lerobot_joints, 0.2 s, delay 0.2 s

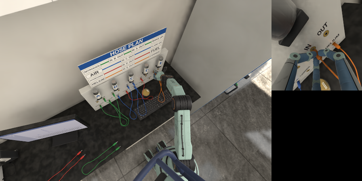R joints 31 44 78 92 20 62, 688 -338 168, 78 -11 -62, -63 -18 -76, 8, tips 0 -9 143, 13 5 144, -12 5 144. Torso joints 268. Base. Camera 168 243 1216, 39 -25 -89, -53 -85 1
{"j1.pos": 31.0, "j2.pos": 44.5, "j3.pos": 78.3, "j4.pos": 91.5, "j5.pos": 20.2, "j6.pos": 62.1, "grip.pos": 5, "thumb_x.pos": 0.0, "thumb_y.pos": -8.9, "thumb_z.pos": 142.6, "index_x.pos": 12.7, "index_y.pos": 5.2, "index_z.pos": 143.7, "middle_x.pos": -11.7, "middle_y.pos": 5.2, "middle_z.pos": 143.9, "t1.pos": 268.0, "forward.pos": 0.0, "left.pos": 0.0, "turn_left.pos": 0.0}

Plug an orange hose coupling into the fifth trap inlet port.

{"j1.pos": 30.7, "j2.pos": 45.3, "j3.pos": 76.8, "j4.pos": 90.1, "j5.pos": 19.9, "j6.pos": 63.8, "grip.pos": 0, "thumb_x.pos": 0.0, "thumb_y.pos": -9.9, "thumb_z.pos": 142.6, "index_x.pos": -7.3, "index_y.pos": 1.5, "index_z.pos": 132.7, "middle_x.pos": 8.1, "middle_y.pos": 1.6, "middle_z.pos": 132.8, "t1.pos": 268.0, "forward.pos": 0.1, "left.pos": 0.1, "turn_left.pos": 0.0}
